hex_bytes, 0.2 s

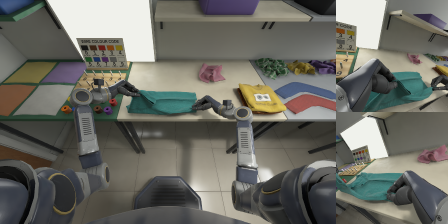R 146 534 410, -82 57 5, 0 -9 100, 0, tips 14 37 125, 20 49 125, 5 49 126, -12 47 122, -27 49 109. L -150 445 428, 82 57 5, 0 9 -100, 0, tips 14 -36 125, 18 -50 125, 4 -49 126, -12 -47 122, -27 -49 109. Base. Head 0 55. Camera 1356, 0 82 57, 100 0 0

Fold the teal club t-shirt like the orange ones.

80C779807800800800FFA8008008008008008008008008008008008008008008008028867F0800800800FFF8008008008008008008008008008008008008008008008848007FA800800
